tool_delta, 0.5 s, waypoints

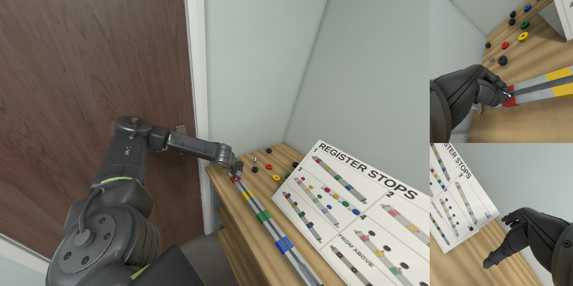R 481 237 -30, 0 100 0, 71 0 70, 81, tips 13 -10 103, 18 89 104, 3 90 105, -11 90 102, -24 88 86. L 100 510 465, 0 100 0, -69 0 -73, 0, tips 13 -32 104, 21 -44 106, 5 -46 105, -8 -35 49, -18 -35 44. Base. Camera 549, 0 57 82, 100 0 0

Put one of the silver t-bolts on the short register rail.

R500500500 L497499469500500480502t500501500i500499500m500499500r500500500l500500500 B500500500
